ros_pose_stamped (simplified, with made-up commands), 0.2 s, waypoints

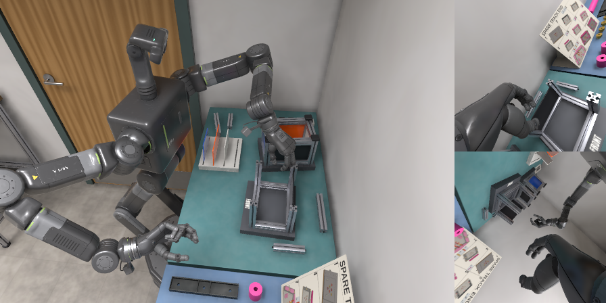R 300 -399 1130, 100 -4 0, 4 100 -1, 43, tips 15 17 124, 24 75 125, 6 76 125, -10 40 66, -22 39 59. L 474 -2 1120, 1 0 -100, -94 35 -1, 23, tips 15 -28 124, 24 -65 125, 7 -66 125, -10 -40 63, -22 -40 56. Base. Camera 550 -736 1904, -25 67 -70, 95 32 -3
right_pose: {position: {x: 0.2995, y: -0.3989, z: 1.1305}, orientation: {x: 0.008, y: 0.708, z: -0.018, w: 0.706}}
right_gripper: {position: 0.0434}
right_thumb: {thumb_x: 0.0153, thumb_y: 0.0175, thumb_z: 0.1243}
right_index: {index_x: 0.0241, index_y: 0.0754, index_z: 0.1253}
right_middle: {middle_x: 0.0060, middle_y: 0.0762, middle_z: 0.1255}
right_ring: {ring_x: -0.0098, ring_y: 0.0400, ring_z: 0.0663}
right_little: {little_x: -0.0216, little_y: 0.0392, little_z: 0.0591}
left_pose: {position: {x: 0.4741, y: -0.0019, z: 1.1204}, orientation: {x: -0.570, y: 0.822, z: -0.003, w: 0.005}}
left_gripper: {position: 0.0225}
left_thumb: {thumb_x: 0.0153, thumb_y: -0.0280, thumb_z: 0.1242}
left_index: {index_x: 0.0238, index_y: -0.0654, index_z: 0.1252}
left_middle: {middle_x: 0.0069, middle_y: -0.0657, middle_z: 0.1247}
left_ring: {ring_x: -0.0098, ring_y: -0.0404, ring_z: 0.0626}
left_little: {little_x: -0.0220, little_y: -0.0398, little_z: 0.0565}
base: {forward: 0.0000, left: 0.0000, turn_left: 0.000}

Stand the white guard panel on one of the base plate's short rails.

right_pose: {position: {x: 0.3000, y: -0.4000, z: 1.1298}, orientation: {x: 0.008, y: 0.708, z: -0.018, w: 0.706}}
right_gripper: {position: 0.0435}
right_thumb: {thumb_x: 0.0145, thumb_y: 0.0171, thumb_z: 0.1243}
right_ring: {ring_x: -0.0099, ring_y: 0.0400, ring_z: 0.0660}
right_little: {little_x: -0.0214, little_y: 0.0392, little_z: 0.0591}
left_pose: {position: {x: 0.4614, y: -0.0020, z: 1.1324}, orientation: {x: -0.535, y: 0.845, z: 0.000, w: 0.003}}
left_gripper: {position: 0.0226}
left_thumb: {thumb_x: 0.0154, thumb_y: -0.0278, thumb_z: 0.1239}
left_index: {index_x: 0.0233, index_y: -0.0654, index_z: 0.1251}
left_middle: {middle_x: 0.0067, middle_y: -0.0658, middle_z: 0.1247}
left_ring: {ring_x: -0.0098, ring_y: -0.0403, ring_z: 0.0642}
left_little: {little_x: -0.0215, little_y: -0.0395, little_z: 0.0581}
base: {forward: 0.0004, left: -0.0002, turn_left: -0.001}
